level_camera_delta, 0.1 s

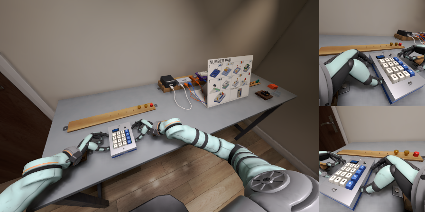R -84 463 271, -72 63 -30, -38 0 92, 39, tips 9 4 104, 10 74 105, 5 37 61. L -197 464 224, 73 61 31, 39 0 -92, 33, tips 10 -8 104, 11 -70 105, 6 -37 61. Base. Camera 489, 6 71 71, 100 -8 0

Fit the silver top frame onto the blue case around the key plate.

R501500499500499500499t504500500i502499500m500500500 L500500499500501499499t502501500i502501500m500500500 B500500500
